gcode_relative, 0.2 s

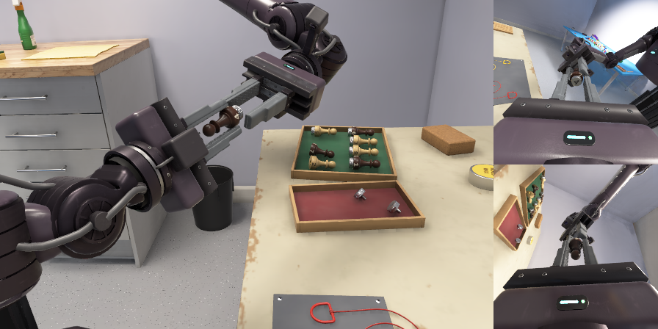R 445 284 192, -16 98 11, -43 -17 89, 26. L 443 315 196, 13 -98 -13, -93 -17 31, 31. Camera 803 -10 350, -67 61 -43, 69 72 -5

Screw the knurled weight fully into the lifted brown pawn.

T1 G91 G1 X-0.3 Y0.6 Z0.0 A3.3 B-20.4 C-3.6 S0.0
T2 G91 G1 X-0.3 Y1.4 Z0.5 A-2.5 B20.8 C2.3 S30.6
